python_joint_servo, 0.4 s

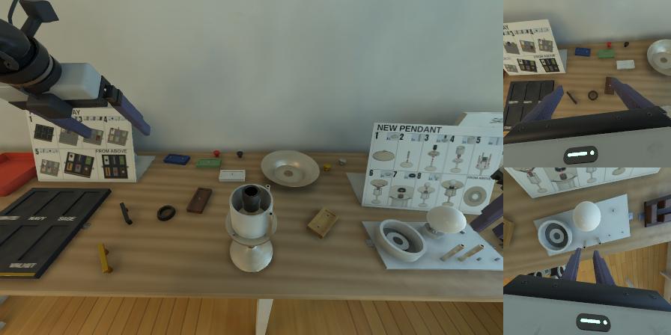R joints 108 85 -102 87 -88 96 26, 394 -552 163, -1 1 -100, -40 -92 0, 30. L joints 129 62 -104 110 -94 82 54, 533 312 342, 57 6 -82, 10 -99 0, 120. Torso joints 397. Base. Head 0 39. Camera 156 0 537, 78 0 -63, 0 -100 0
right.servo_j([1.883, 1.478, -1.786, 1.527, -1.539, 1.676, 0.458])
right.gripper.move(0.030)
left.servo_j([2.247, 1.077, -1.818, 1.928, -1.648, 1.428, 0.940])
left.gripper.move(0.120)
torso.move(0.397)
base.move(0.000, 0.000, 0.000)
head.move(0.000, 0.680)

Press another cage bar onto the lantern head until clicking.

right.servo_j([1.881, 1.466, -1.920, 1.370, -1.532, 1.542, 0.696])
left.servo_j([2.246, 1.078, -1.820, 1.931, -1.651, 1.426, 0.942])
torso.move(0.398)
